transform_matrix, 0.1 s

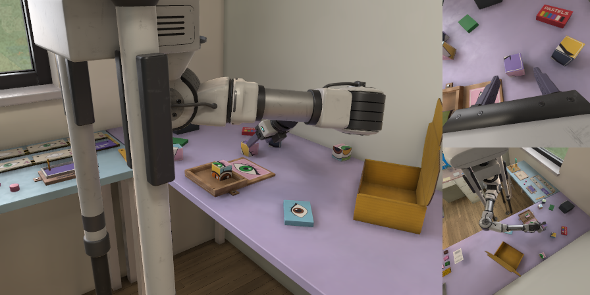R 717 264 61, 1 71 -70, 100 -2 0, 71. Base. Camera -103 -607 521, 56 74 -38, 80 -60 1
matrix: 0.013 1.000 0.012 0.717 0.705 -0.018 0.709 0.264 0.709 -0.001 -0.705 0.061; gripper: 0.071
base: 0.000 0.000 0.000

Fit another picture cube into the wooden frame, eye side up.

matrix: 0.011 1.000 0.014 0.715 0.703 -0.018 0.711 0.274 0.711 0.002 -0.703 0.054
